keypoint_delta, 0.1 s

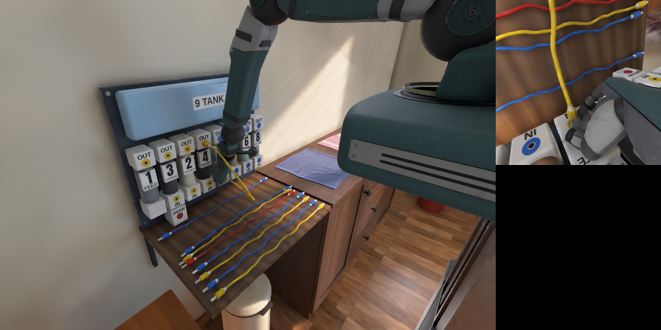R -105 442 784, -5 61 79, -48 68 -55, 0, tips 20 39 105, 18 62 110, 6 45 63. Camera 550, -1 45 89, 100 2 0

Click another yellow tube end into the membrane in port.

R501500500501495504496501499t500497500i499503500m500500500
